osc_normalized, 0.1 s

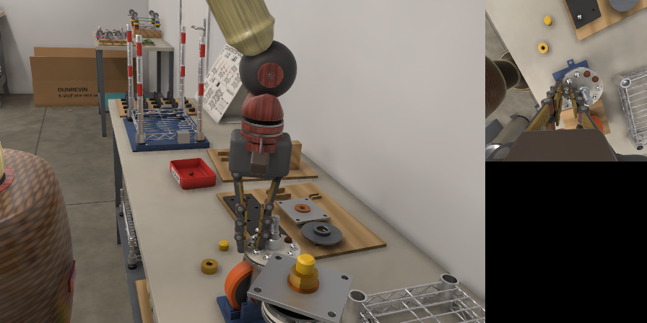R 501 -70 152, -1 0 -100, 98 -21 -1, 18. Base. Camera 337 -684 542, 20 90 -38, 98 -19 7

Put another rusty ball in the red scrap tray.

[0.000, 0.001, 0.004, 0.000, 0.000, 0.000, 0.59, 0.000, 0.000, 0.000]
